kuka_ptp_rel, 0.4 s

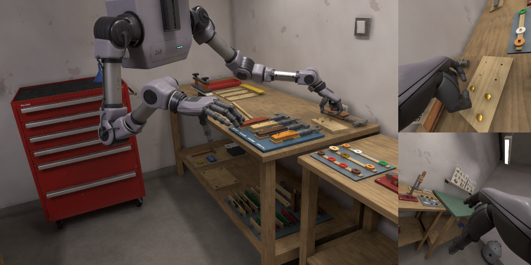R joints -5 12 136 18 -59 3, 494 -250 276, 53 18 -83, 82 13 56, 96, tips 15 -12 123, 26 105 124, 5 106 125, -16 106 122, -40 102 103. L joints 17 38 62 37 -48 -1, 523 617 48, 0 0 -100, -96 -28 0, 10, tips 15 -29 108, 22 -64 110, 5 -44 74, -11 -40 66, -27 -38 59. Torso joints 600. Base. Camera 987 -949 606, -60 71 -36, 78 61 -8

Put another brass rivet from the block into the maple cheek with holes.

R: PTP_REL {A1 0.01, A2 0.08, A3 -0.01, A4 0.02, A5 0.02, A6 0.06}
L: PTP_REL {A1 0.61, A2 -0.61, A3 -1.28, A4 -0.24, A5 0.62, A6 -0.70}
L: GRIP(10.1)
